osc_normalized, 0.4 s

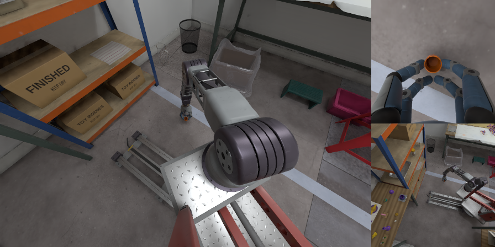R 818 -92 44, -17 6 -98, 57 82 -5, 28, tips 18 -22 147, 18 23 147, -18 9 142, -18 -9 142. Base. Head -25 62. Camera 287 163 1024, 42 -20 -88, -42 -91 0

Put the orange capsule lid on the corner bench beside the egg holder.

[-0.017, 0.039, 0.537, -0.289, 0.231, -0.021, 0.78, 0.000, 0.000, 0.000, 0.000, 0.000, 0.000, 0.000, 0.000, 0.000, 0.000, 0.000, 0.000, 0.000, 0.000, 0.000, 0.000, 0.000]
